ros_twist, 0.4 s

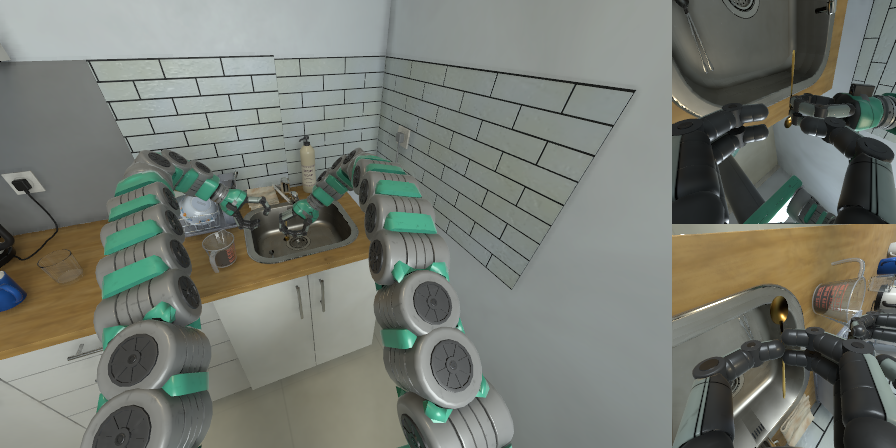R 767 -12 231, 3 70 -72, 6 71 70, 0, tips 0 -8 129, 12 6 131, -12 5 131. L 790 55 285, -1 -70 -71, -1 -71 70, 30, tips 0 25 130, 12 -23 131, -12 -23 131. Camera 35 -20 797, 78 -19 -60, -23 -97 0

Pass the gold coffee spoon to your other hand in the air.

right_twist: {linear: {x: -0.036, y: 0.035, z: 0.055}, angular: {x: 0.18, y: -0.07, z: 0.09}}
right_gripper: {position: 0.001}
right_thumb: {thumb_x: 0.000, thumb_y: 0.000, thumb_z: 0.000}
right_index: {index_x: 0.000, index_y: 0.000, index_z: 0.000}
right_middle: {middle_x: 0.000, middle_y: 0.000, middle_z: 0.000}
left_twist: {linear: {x: 0.036, y: -0.046, z: -0.006}, angular: {x: -0.16, y: 0.01, z: 0.01}}
left_gripper: {position: 0.030}
left_thumb: {thumb_x: 0.000, thumb_y: 0.000, thumb_z: 0.000}
left_index: {index_x: 0.000, index_y: 0.000, index_z: 0.000}
left_middle: {middle_x: 0.000, middle_y: 0.000, middle_z: 0.000}
